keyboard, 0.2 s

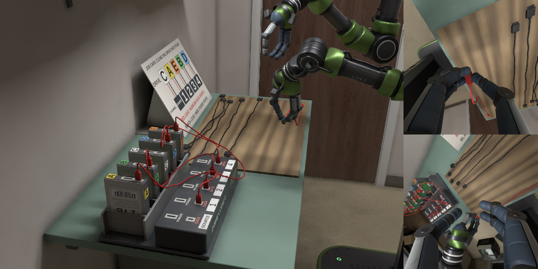R 216 366 1388, -33 92 -20, 70 38 61, 31, tips 0 -25 146, 12 24 147, -12 24 147. L 246 534 1259, 1 99 15, -74 -9 66, 4, tips 0 9 147, 12 -8 147, -12 -16 150. Base. Camera 690, -1 43 90, 100 2 0

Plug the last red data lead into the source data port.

R> f1 L> a17 r26 w31 i10 e3 x4
